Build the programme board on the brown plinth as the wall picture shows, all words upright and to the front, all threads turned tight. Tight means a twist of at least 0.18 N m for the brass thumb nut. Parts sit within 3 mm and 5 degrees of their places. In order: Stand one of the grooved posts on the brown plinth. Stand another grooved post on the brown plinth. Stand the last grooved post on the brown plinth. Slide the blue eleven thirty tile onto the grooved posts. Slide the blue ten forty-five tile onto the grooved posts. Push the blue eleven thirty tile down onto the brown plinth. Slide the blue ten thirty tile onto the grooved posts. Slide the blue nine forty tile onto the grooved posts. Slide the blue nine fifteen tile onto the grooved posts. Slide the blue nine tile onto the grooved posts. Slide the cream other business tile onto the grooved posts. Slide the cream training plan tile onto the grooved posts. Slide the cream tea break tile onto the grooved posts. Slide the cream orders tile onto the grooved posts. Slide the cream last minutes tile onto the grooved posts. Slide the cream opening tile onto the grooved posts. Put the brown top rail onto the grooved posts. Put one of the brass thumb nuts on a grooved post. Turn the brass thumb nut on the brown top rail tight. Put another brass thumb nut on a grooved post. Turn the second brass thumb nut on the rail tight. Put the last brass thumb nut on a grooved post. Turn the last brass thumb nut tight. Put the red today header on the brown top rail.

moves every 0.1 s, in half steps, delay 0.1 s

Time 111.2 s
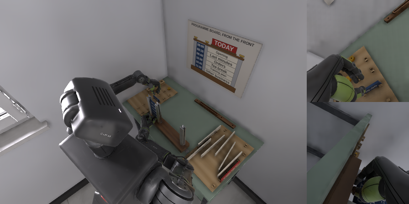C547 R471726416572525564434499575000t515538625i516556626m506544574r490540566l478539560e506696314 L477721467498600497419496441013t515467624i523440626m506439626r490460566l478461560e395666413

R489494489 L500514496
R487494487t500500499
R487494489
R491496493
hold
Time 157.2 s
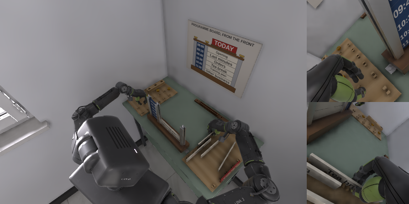C547 R560730381494600508441490580002t515539624i524555625m506555626r490540563l479539557e571674286 L452723449500600500409500458016t515469624i523438626m506438626r490460566l479461559e375676390

Rr500500497l501501498
Rl501500498
Rr500500497l500500498
R500496498l500500498
R500482498r500501497l500500498
R500464498
R500442498r500501498l500501498
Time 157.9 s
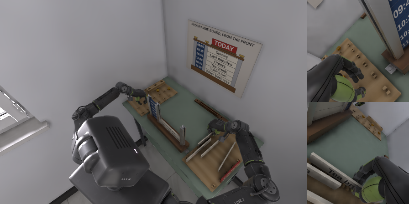C547 R560726381494600508441490580002t515539624i523555625m506555626r490541558l479540553e572672286 L452723449500600500409500458016t515469624i523438626m506438626r490460566l479461559e375676390

R500420498
R496398502500504500500e514448497
R489384507498512500500r499501499l500501499
R479384510496530498500
R473390513494546497500
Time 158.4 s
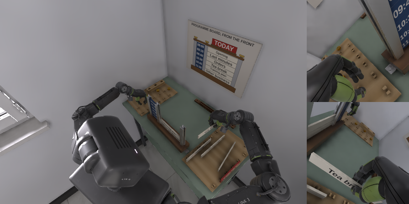C547 R559703383495600507447491584002t515539624i523555625m506555626r490542557l478541551e575659285 L452723449500600500409500458016t515469624i523438626m506438626r490460566l479461559e375676390

R465398515494554497500r500502499
R457408516492558499500
R449416515492562501500
R441420514492562501500e476424545
R433428511490560501500
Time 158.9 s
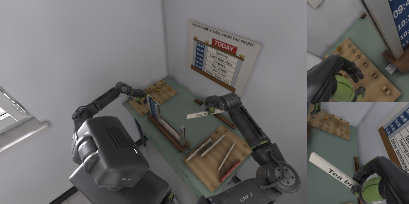C547 R546676387500600500502500600002t515539624i523555625m506555626r490543556l478542551e573640292 L452723449500600500409500458016t515469624i523438626m506438626r490460566l479461559e375676390

R424436507490562501500
R416450504492562503500
R412460501492560505500
R409472493492560505500
R406484487492560505500
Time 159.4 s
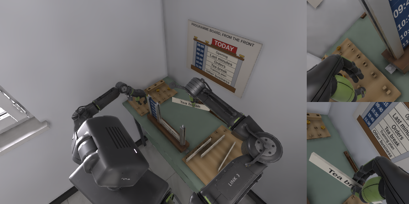C547 R525664388496600493551508586002t515539624i523555625m506555626r490543556l478542551e558625309 L452723449500600500409500458016t515469624i523438626m506438626r490460566l479461559e375676390

R406502483495552507500e431472557
R408516481497544506500
R428528481498528502500
R452536485498514502500
R479536490
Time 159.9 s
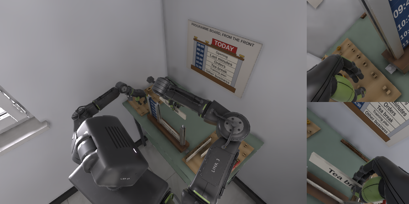C547 R501669384490599492580513559002t515539624i523555625m506555626r490543556l478542551e544622321 L452723449500600500409500458016t515469624i523438626m506438626r490460566l479461559e375676390

R495532494
R500518498
R500504498
hold
hold
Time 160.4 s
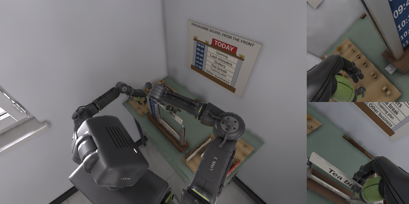C547 R501674384489599492580514559002t515539624i523555625m506555626r490543556l478542551e544625322 L452723449500600500409500458016t515469624i523438626m506438626r490460566l479461559e375675390

R502502496
R502508496498498500500
R502510496496496500500
R502510496496496502500
R502508496
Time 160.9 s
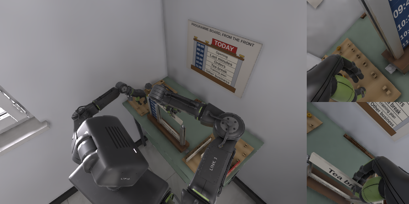C547 R501676383489599489578515560002t515539624i523555625m506555626r490543556l478542551e545626322 L452723449500600500409500458016t515469624i523438626m506438626r490460566l479461559e375675390

R500506498
R500504500500502500500
R500502502
R500500500502502500500
R500502498
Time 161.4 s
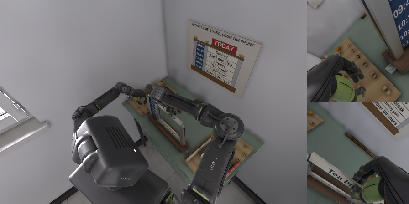C547 R501678384488599489579516560002t515539624i523555625m506555626r490543556l478542551e545627323 L452723449500600500409500458016t515469624i523438626m506438626r490460566l479461559e375675390

R502502498504498500500
R504500498506496497500t501512496m500493496
R499500494509498491500
R495502490515500484500
R493504489516500480500
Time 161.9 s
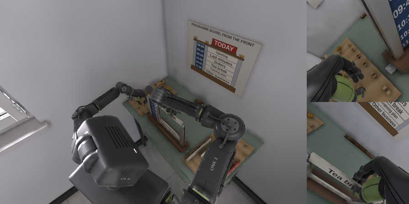C547 R501679384495600496579506561001t515539624i523555625m507555625r490543556l478542551e545627322 L452723449500600500409500458016t515469624i523438626m506438626r490460566l479461559e375675390

R493508491514500481500e479488510
R495510492509500485500e481492510
R497510494505500493500e489498507
hold
hold
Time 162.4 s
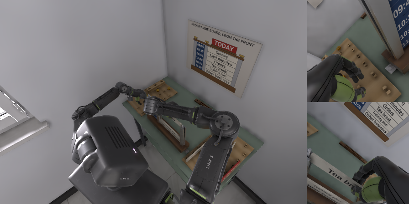C547 R500681383506600504579493561001t515539624i523555625m507555625r490543556l478542551e542625324 L452722449500600500409500458016t515469624i523438626m506438626r490460566l479461559e375675390

R500498498500500500500
R500498498
R500500498
R502516498
R502534496
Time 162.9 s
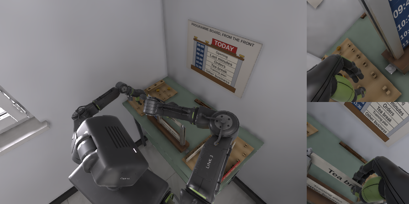C547 R500682383506600504579493561001t515539624i523555625m507555625r490543556l478542551e542626324 L452723449500600500409500458016t515469624i523438626m506438626r490460566l479461559e375675390

R502562496500500502500
R502584498502500504500
R502586498502500504500
R502574496500500504500e499540508
R500554496
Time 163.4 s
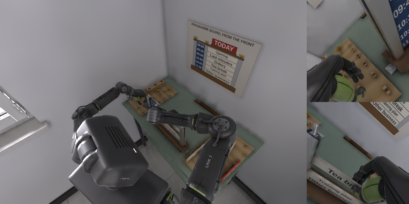C547 R500702383503600505579495561001t515539624i523555625m507555625r490543556l478542551e543637326 L452723449500600500409500458016t515469624i523438626m506438626r490460566l479461559e375676390

R500532496
R500512496
hold
R500498498
hold
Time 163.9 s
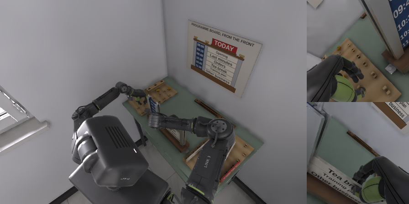C547 R500708383503600504579495561002t515538624i523555625m506555625r490543556l478542551e543640327 L452723449500600500409500458016t515469624i523438626m506438626r490460566l479461559e375676390

Rt501509497i499495498m499495498
Rt500503499i500498499m500498499
Rt500499500i500501500m500501500
Rt500497500i500503500m500503500
Rt500495500i500505500m500505500
Rt500494500i500506500m500507500r500498504l500499504
Ri500504500m500505500r500499503l500499503
Rt500498500m500502500r500498506l501498506
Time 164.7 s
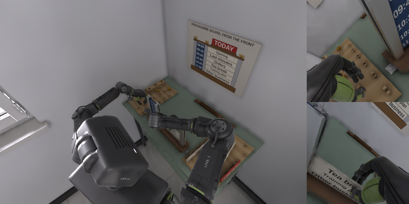C547 R500708383502600505579495561016t515531625i524562625m506563625r490542559l478541554e543640327 L452723449500600500409500458016t515469624i523438626m506438626r490460566l479461559e375676390

R502494498l500499503
R502482498r500500504l500500503
R502464498r500500502l500500502
R506440497500504500500r500500502
R512420497500512498500r500500502e499456492
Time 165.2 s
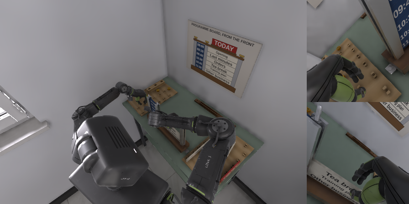C547 R500701383503600505579495560016t515531625i524562625m506562625r490541564l478539558e543636326 L452723449500600500409500458016t515469624i523438626m506438626r490460566l479461559e375676390

R527422493498522498500r500500502l501500501e497456492
R545436490498532498500t500502500r500499502l501500501e501464490
R567458487496544496500t501506498i500498499m500498499r500499500e503466488
R581476482494552497500t500501500i500501500m499500500r500499500e501464488
R588490477494558497500t500504499i500499500m500498499e501464486
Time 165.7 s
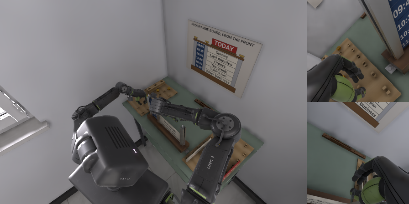C547 R515686380506600500595495531012t515535624i524561625m506561625r490540566l479539559e544625322 L452723449500600500409500458016t515469624i523438626m506438626r490460566l479461559e375675390

R592502475494560497500t500506498i500497499m500497499r500500497l500500498e499470488
R594512473492560497500t501510497i499495499m500495498e501484492
R592518471492560497500r500500497l501500497
R590526471492560499500r500500497
R588534471492560501500t499490503i501503501m500504502r500500502l500500502
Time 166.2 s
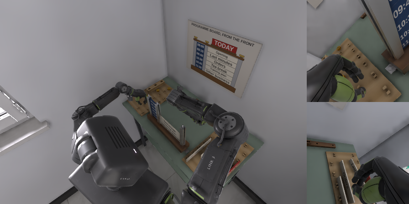C547 R542692373504599488595493469000t516543621i523557624m506557623r490540562l479539556e547624320 L452723449500600500409500458016t515469624i523438626m506438626r490460566l479461559e375675390

R584544472492560501500r500501503
R580552472492560501500i501503501
R572564473494558503500r500500502l500500502e507556509
R560574476494552503500
R542582482496538502500
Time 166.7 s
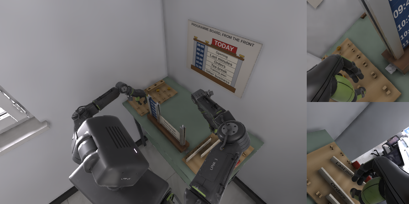C547 R560707367494598482569491428013t515533624i524561625m506561625r490540566l478539560e551639321 L452723449500600500409500458016t515469624i523438626m506438626r490460566l479461559e375675390

R527582487498524500500
R513564493500512500500
R504544496
R500520498
hold
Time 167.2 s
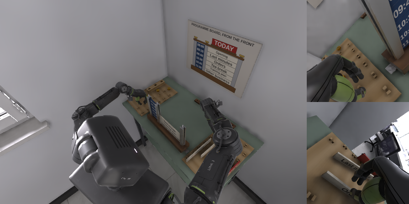C547 R563722365491598482560491421013t515533624i524561625m506561625r490540566l478539560e549651323 L452723449500600500409500458016t515469624i523438626m506438626r490460566l479461559e375675390

R500498498
hold
R500502498
R500518496
R500534496
R500536496
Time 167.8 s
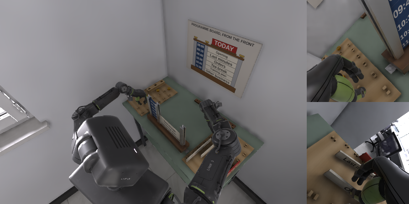C547 R563727365491598482560491421013t515533624i524561625m506561625r490540566l478539560e549654323 L452723449500600500409500458016t515469624i523438626m506438626r490460566l479461559e375675390

R500530498
R500516498
R500504496
hold
Rt500505500i500496500m500496500
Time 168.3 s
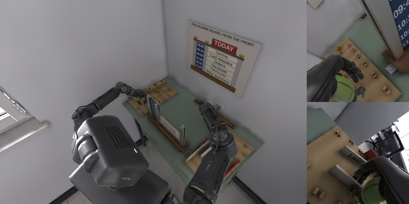C547 R563731365491598482560491421013t515533624i524561625m506561625r490540566l478539560e547657324 L452722449500600500409500458016t515469624i523438626m506438626r490460566l479461559e375675390

hold
Rt500505500i500495500m500495500
Rt500505500i500495500m500495500
Rt500501500i500495500m500495500
Rt500503499i499499499m500499499
